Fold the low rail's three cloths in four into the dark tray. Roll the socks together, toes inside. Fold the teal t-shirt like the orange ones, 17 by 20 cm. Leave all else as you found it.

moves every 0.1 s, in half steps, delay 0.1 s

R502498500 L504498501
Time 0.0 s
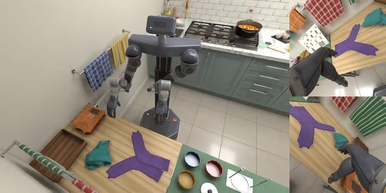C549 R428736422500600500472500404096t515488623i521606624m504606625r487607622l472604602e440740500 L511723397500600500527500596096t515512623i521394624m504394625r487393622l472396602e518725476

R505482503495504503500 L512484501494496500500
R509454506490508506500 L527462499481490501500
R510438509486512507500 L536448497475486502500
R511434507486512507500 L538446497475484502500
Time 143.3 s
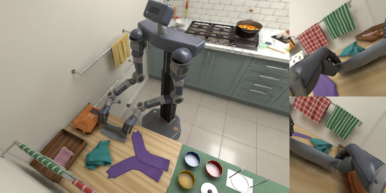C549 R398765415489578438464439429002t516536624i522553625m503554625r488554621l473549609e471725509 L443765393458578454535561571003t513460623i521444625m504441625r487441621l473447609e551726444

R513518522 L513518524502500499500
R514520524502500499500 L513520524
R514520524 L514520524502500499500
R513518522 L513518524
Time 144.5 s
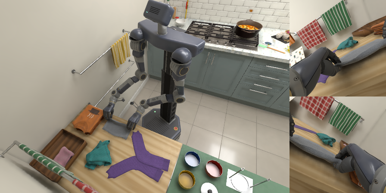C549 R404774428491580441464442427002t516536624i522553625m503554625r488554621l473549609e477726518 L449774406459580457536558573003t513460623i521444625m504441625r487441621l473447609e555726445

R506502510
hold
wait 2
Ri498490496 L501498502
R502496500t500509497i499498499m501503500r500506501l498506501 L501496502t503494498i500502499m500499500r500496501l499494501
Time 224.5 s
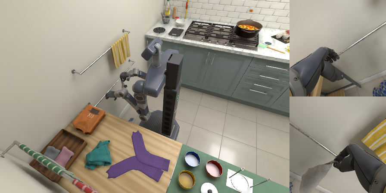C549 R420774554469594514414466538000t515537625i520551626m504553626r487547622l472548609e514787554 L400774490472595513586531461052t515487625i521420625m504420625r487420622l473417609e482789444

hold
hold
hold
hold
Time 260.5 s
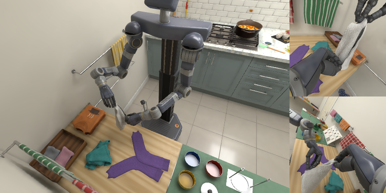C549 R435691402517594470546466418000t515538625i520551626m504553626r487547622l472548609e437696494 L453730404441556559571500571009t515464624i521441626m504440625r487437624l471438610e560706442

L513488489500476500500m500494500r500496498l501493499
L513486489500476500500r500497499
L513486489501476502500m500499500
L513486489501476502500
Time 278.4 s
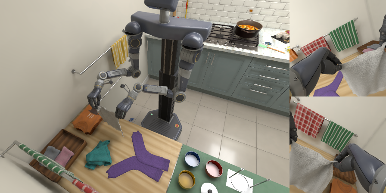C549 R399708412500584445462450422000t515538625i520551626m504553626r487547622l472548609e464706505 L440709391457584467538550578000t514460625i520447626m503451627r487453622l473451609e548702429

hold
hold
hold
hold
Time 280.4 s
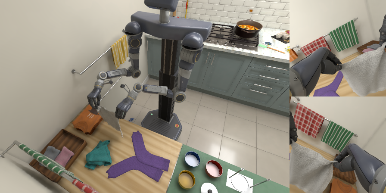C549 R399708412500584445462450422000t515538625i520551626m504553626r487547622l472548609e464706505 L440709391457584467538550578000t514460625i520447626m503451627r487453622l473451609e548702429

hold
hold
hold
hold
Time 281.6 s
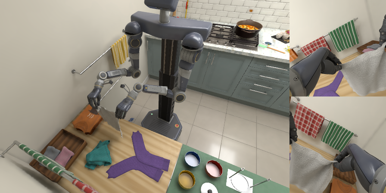C549 R399708412500584445462450422000t515538625i520551626m504553626r487547622l472548609e464706505 L440709391457584467538550578000t514460625i520447626m503451627r487453622l473451609e548702429

hold
hold
hold
hold
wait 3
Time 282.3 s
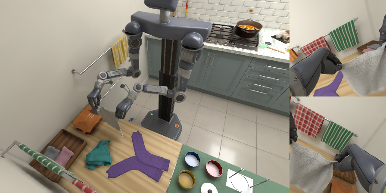C549 R399708412500584445462450422000t515538625i520551626m504553626r487547622l472548609e464706505 L440709391457584467538550578000t514460625i520447626m503451627r487453622l473451609e548702429

hold
hold
R515506520502500499500 L515506520502500499500
R527512540504500499500 L527514540504500499500
R531516549504500499500 L533516550504500499500
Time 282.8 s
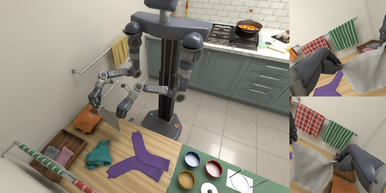C549 R401710415501585447462451422000t515538625i520551626m504553626r487547622l472548609e466706505 L442710394457585468539549578000t514460625i520447626m503451627r487453622l473451609e549703430

R531516549505500497500 L533514548504500499500
R530516545505500497500 L532516545504500499500
R528516544505500497500 L530518545505500497500
R528518544505500497500 L530518545
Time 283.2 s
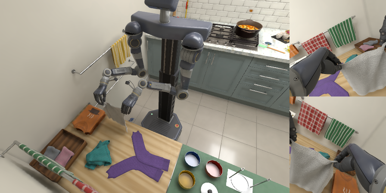C549 R407713425502586449461454420000t515538625i520551626m504553626r487547622l472548609e477706506 L448714405458586471539546580000t514460625i520447626m503451627r487453622l473451609e556705437

R529518547 L530516545502500499500
R531516547505498497500 L531516547505500497500
R528516542 L528516542
R515520522502500499500 L517518523502500499500
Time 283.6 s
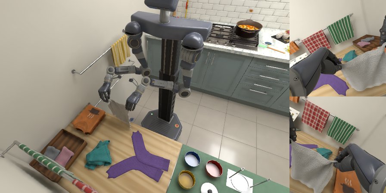C549 R413717435503588452460457419000t515538625i520551626m504553626r487547622l472548609e488704506 L455717415460588474540543581000t514460625i520447626m503451627r487453622l473451609e562706443

R503522503 L503520503
R498522493 L498524493
R498522493 L498524493
R500520494 L498520493
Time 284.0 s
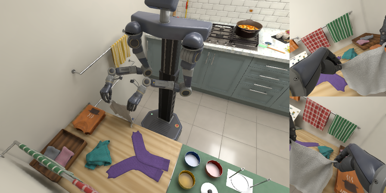C549 R414722436504588453460458419000t515538625i520551626m504553626r487547622l472548609e491704506 L455723416460588474540542581000t514460625i520447626m503451627r487453622l473451609e564706446

R500518494 L500518494
R497514489 L497514489
R494508484 L494508484
R490506481 L490504481
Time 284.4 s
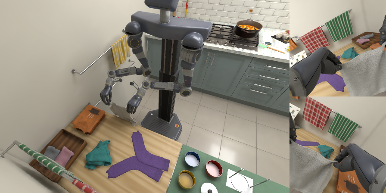C549 R413726434504588453460458419000t515538625i520551626m504553626r487547622l472548609e490704506 L454726413460588474540542581000t514460625i520447626m503451627r487453622l473451609e564706446

R490506481 L490506481
R492504482 L492506482
R492504482 L494504482
R492504483 L494506482
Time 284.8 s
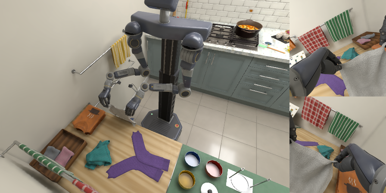C549 R410728429504588453460458419000t515538625i520551626m504553626r487547622l472548609e486705506 L452728409460588474540542581000t514460625i520447626m503451627r487453622l473451609e562706444

R492504482 L492506482
R492504482 L491504479
R492506482 L493504480
R492510483 L494510484
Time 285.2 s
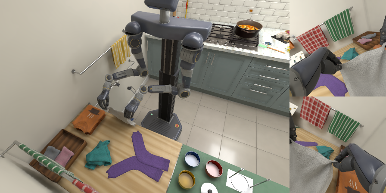C549 R408729425504588453460458419000t515538625i520551626m504553626r487547622l472548609e482705507 L450729404460588474540542581000t514460625i520447626m503451627r487453622l473451609e560706441

R496514484 L493514486
R496514484 L494514484
R494514484 L494516484
R493516486 L494516484
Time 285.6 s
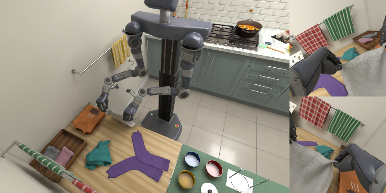C549 R406733421504588453460458419000t515538625i520551626m504553626r487547622l472548609e478706506 L448733400460588474540542581000t514460625i520447626m503451627r487453622l473451609e558705440

R493516486 L494514484
R494514484 L495514486
R494514484 L495516486
R495514486 L494516484
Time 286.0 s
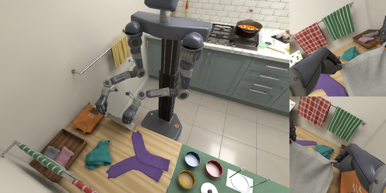C549 R404736417504588453460458419000t515538625i520551626m504553626r487547622l472548609e475706506 L446736397460588475540542581000t514460625i520447626m503451627r487453622l473451609e557705438

R493514486 L494514484
R494514484 L494514484
R494516484 L493516486
R495516486 L495516486
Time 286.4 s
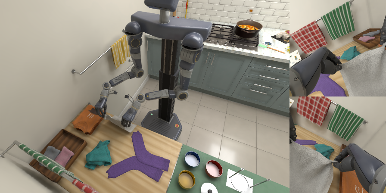C549 R402740414504588453460458419000t515538625i520551626m504553626r487547622l472548609e471706506 L444740393460588474540542581000t514460625i520447626m503451627r487453622l473451609e555705436

R495516486 L495516486
R495516486 L495516486
R493516486 L495516486
R495518486e477498502 L495518486
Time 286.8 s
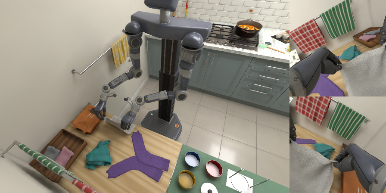C549 R401744410504588453460458419000t515538625i520551626m504553626r487547622l472548609e467706505 L443744390460588474540542581000t514460625i520447626m503451627r487453622l473451609e553704433

R495518486 L495518486e488494481
R493516488 L493516486
R495516486 L496516484
R495516486 L495516486
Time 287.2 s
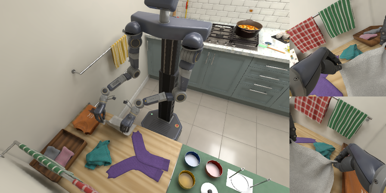C549 R399748407504588453460458419000t515538625i520551626m504553626r487547622l472548609e462705505 L441748386460588474540542581000t514460625i520447626m503451627r487453622l473451609e550703430

R496516484 L495518486
R495516486 L495516486
R497516489 L495514486
R498508493 L498508491
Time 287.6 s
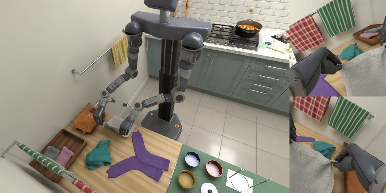C549 R397753404504588453460458419000t515538625i520551626m504553626r487547622l472548609e458705503 L439753383460588474540542581000t514460625i520447626m503451627r487453622l473451609e547702428

hold
L503498503
hold
hold
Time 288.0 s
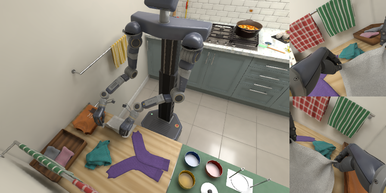C549 R397753403504588453460458419000t515538625i520551626m504553626r487547622l472548609e457705502 L439753382460588474540542581000t514460625i520447626m503451627r487453622l473451609e546701427

hold
hold
R500500494 L500500494
R495500486 L495502486
R494500482 L494502484
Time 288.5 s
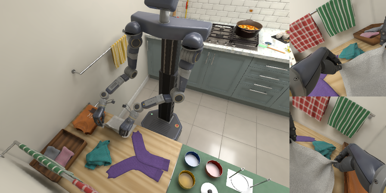C549 R397754402504588453460458419000t515538625i520551626m504553626r487547622l472548609e456704502 L438754381460588474540542581000t514460625i520447626m503451627r487453622l473451609e546701427

R494500484 L494500484
R494500484 L494500484
R493500486 L496500484
R495500486 L496500484
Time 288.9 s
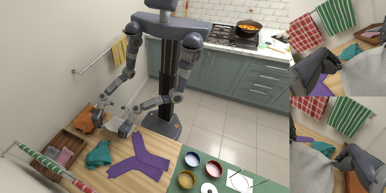C549 R395754398504588453460458419000t515538625i520551626m504553626r487547622l472548609e452703500 L437754377460588475540542581000t514460625i520447626m503451627r487453622l473451609e543700425

R496500484 L494500484498498500500
R494500484 L494502484
R493500486 L496500484
R498500493
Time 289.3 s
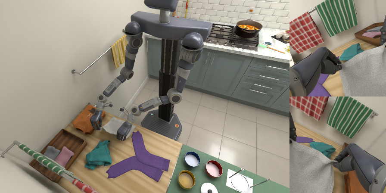C549 R393755394504588453460458419000t515538625i520551626m504553626r487547622l472548609e449702497 L435755374461588473540542581000t514460625i520447626m503451627r487453622l473451609e540698423

L500498498500500502500
hold
hold
hold
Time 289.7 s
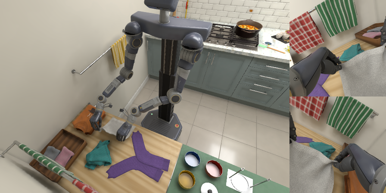C549 R393755394504588453460458419000t515538625i520551626m504553626r487547622l472548609e448702496 L434755373460588473540543581000t514460625i520447626m503451627r487453622l473451609e539698422

R502498500 L504498501
R506498508 L508500508
R513500522498500501500 L515502522
R521504532 L519502532498500501500
R522504535497500503500 L522504535
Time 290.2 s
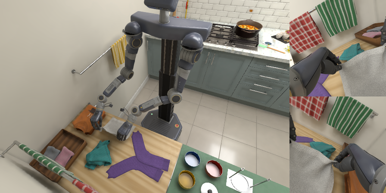C549 R394755396504588452460457419000t515538625i520551626m504553626r487547622l472548609e450702498 L436755375460588473540543581000t514460625i520447626m503451627r487453622l473451609e541699423

R521502532497500503500 L522504535498500501500
R519504532496500501500 L521504532495502503500
R519506532 L519506532
R519504532498500501500 L519506532498500501500
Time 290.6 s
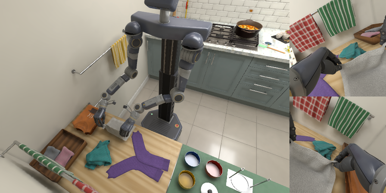C549 R398756403502586450461455420000t515538625i520551626m504553626r487547622l472548609e458705502 L440756382459586471539545580000t514460625i520447626m503451627r487453622l473451609e546702428

R519504532497500503500 L519506532498500501500
R517508529 L517506529498500501500
R514510526498500501500 L516510527498500501500
R514510524496498501500 L514510526496500501500
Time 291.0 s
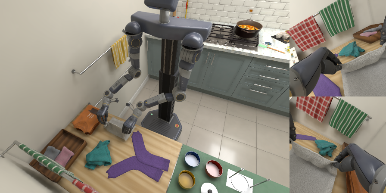C549 R401758410501586448461453421000t515538625i520551626m504553626r487547622l472548609e466706505 L444758389458586470539547579000t514460625i520447626m503451627r487453622l473451609e550703432

R514510524496498501500 L514510524496500501500
R514510524498500501500 L515510522497500503500
R514510524498500501500 L514512524497500503500
R516510525496500501500 L514510524
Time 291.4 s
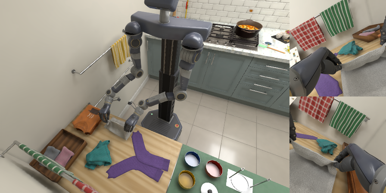C549 R404760415500584446462450422000t515538625i520551626m504553626r487547622l472548609e470706506 L446760394457584467538550578000t514460625i520447626m503451627r487453622l473451609e553704434

R514510524 L514510524498500501500
R516512525498500501500 L516512525496500501500
R513512524497500503500 L514512524496500501500
R511512521498500501500 L511512521498500501500
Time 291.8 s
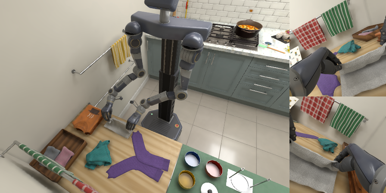C549 R407763420499583444463448423000t515538625i520551626m504553626r487547622l472548609e475706506 L449763400456583465538552576000t514460625i520447626m503451627r487453622l473451609e554705436

R510512517496500501500 L510514519498500501500
R512514518 L512516519498500501500
R512514519498500501500 L512514519498500501500
R510514519497500503500 L512514518498500501500
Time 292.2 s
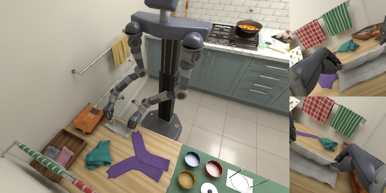C549 R409766424499581442463445425000t515538625i520551626m504553626r487547622l472548609e477706506 L451766404455581464537554575000t514460625i520447626m503451626r487453622l473451609e554705437

R510514519 L510514519496500501500
R512514519498500501500 L510514519496500501500
R510514517 L508514517498500501500
R509516515498500500500 L509514515
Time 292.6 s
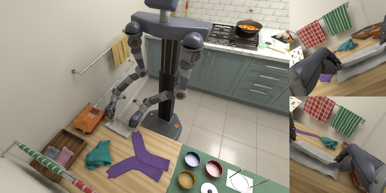C549 R411769428497580440464443426000t515538625i520551626m504553626r487547622l472548609e479706506 L453769408454580461537557574000t514460625i520447626m503451626r487453622l473451609e553705437

R509516515 L509514513
R509514515 L509514515
R506510510 L508510510
L503504505
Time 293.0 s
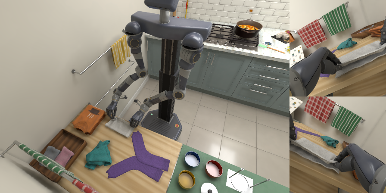C549 R412773432497580439464443426000t515538625i520551626m504553626r487547622l472548609e479706506 L455773411454580461536557574000t514460625i520447626m503451626r487453622l473451609e552705437

hold
R502498500
hold
R501498504
R500498508 L503498503
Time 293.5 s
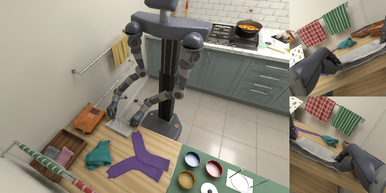C549 R413774432497580439464443426000t515538625i520551626m504553626r487547622l472548609e479706506 L455774411454580461536557574000t514460625i520447626m503451626r487453622l473451609e551704437

R498498510 L505498505500500502500
R496498509 L505498505
R496498507 L503500505
hold
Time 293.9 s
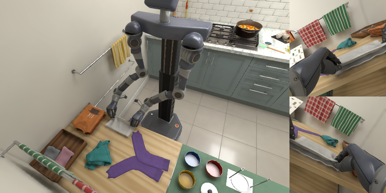C549 R412774434497580439464443426000t515538625i520551626m504553626r487547622l472548609e479706505 L455773412454579461536557574000t514460625i520447626m503451626r487453622l473451609e552705438

hold
hold
R502496500500500502500t502520492i500489496m500495497r500503500l500503500 L502496500t503479492i501511496m502505497r500497500l499497500
Rt501504497i501504500m500507499r500511501l498513502 Lt501496497i501496500m501491500r499489501l497489502
R502496500t500485499i501521500m500517499r499524501l499525501 L502496500t500517499i501483500m500481499r499477502l498477501
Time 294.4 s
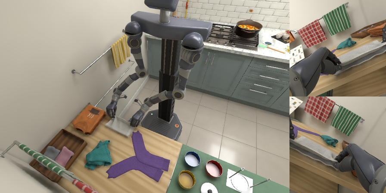C549 R411773434497579439464443426000t515538625i520551626m504553626r487547622l472549609e479706505 L455773412454579461536557574000t515461625i520447626m503451627r487452622l472450609e551705438

R502494500t500479500i500525500m500522500r499527501l501525500 L502496500t499525500i499480500m500475501r500477500l500477500
R502494500t499479500i500522498m500516500r501516499l501514499 L502496500t500523500i500484499m501483499r501485499
Rt500489500i500511499m500509500r501509499l502508499 L502494500t500511500i500489499m501489499r501491498l501491499
R502496500t500497500r501504499l501504499 L502494500r501494499l501494499
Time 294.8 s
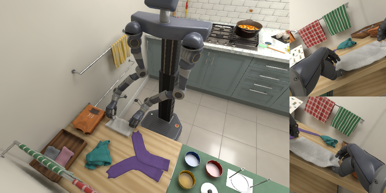C549 R411773434497579439464442426040t515519624i521574626m504574625r487574623l472576610e479706505 L455773412454579461536557574039t515481625i521428626m504427626r487428622l471426610e552705438

R502494500 L502496500i500497500r500496500l501496499
R502494500 L502496500
Rl500501500 L502496500
R502496500 L502496500
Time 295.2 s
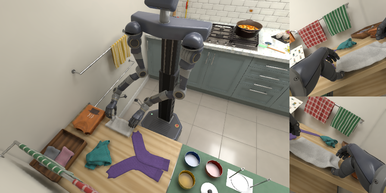C549 R411772434497579439464442427047t515516624i521578626m504578625r488578622l472580609e480706505 L455772412454579461536557574047t515484625i521422625m504422625r487422622l472420609e553705438

R502494500 L502494500
R502494500 L502494500
R502494500 L502494500
R503492503 L502492500
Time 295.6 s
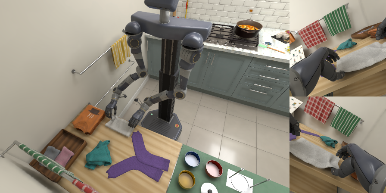C549 R411771434497579439464442426047t515516624i521578626m504578625r488578622l472580609e480706505 L455771412454579461536557574048t515484625i521422625m504422625r487422622l472420609e554705438

R503490503502500499500 L502490500502500499500
R502486500 L501488502
R502486500502500499500 L503488503502500499500
R501488502502500499500 L504488501502500499500
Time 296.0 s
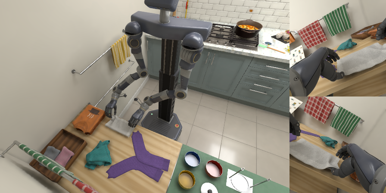C549 R411769434497580440464444426047t515516624i521578626m504578625r488578622l472580609e482706505 L455769412454580462536556574047t515484625i521422625m504422625r487422622l472420609e556705439

R502486500504500499500 L502484500504500499500
R499474496507500496500 L506474493507500498500
R494460492510500494500 L513464483510500494500
R492456490512500495500 L516458477512500493500
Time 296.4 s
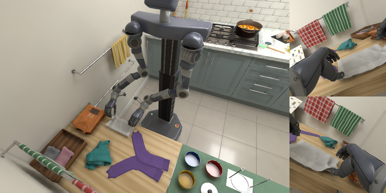C549 R411765434499582443463447424047t515516624i521578626m504578625r488578622l472580609e484705506 L456765412456582465537553576047t515484625i521422625m504422625r487422622l472420609e560706442

R493456488514500495500 L516456477514500493500
R490456489514500493500 L514456477514500495500
R490456489512500493500 L512456476512500495500
R490456489512500493500 L512456478512500493500
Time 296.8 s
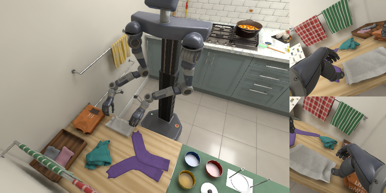C549 R409756432503588452460457419047t515516624i521578626m504578625r488578622l472580609e484705506 L459756407460588474540542581047t515484625i521422625m504422625r487422622l472420609e567706449

R490460489512500495500 L513460481512500495500
R495474495507500498500 L509476488
R500490500502500499500 L505492497
L502498500500500498500
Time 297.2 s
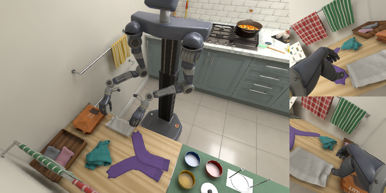C549 R407748430506591459459465416047t515516624i521578626m504578625r488578622l472580609e481706506 L461748403463591481541535584047t515484625i521422625m504422625r487422622l472420609e568706452

hold
R502500500
R504500499500502500500t500496500i500504500m500504500r500504500l500504500 L506498500
R510494494504512499500t500488500i500512500m500512500r500512500l500511499 L519488488500500498500
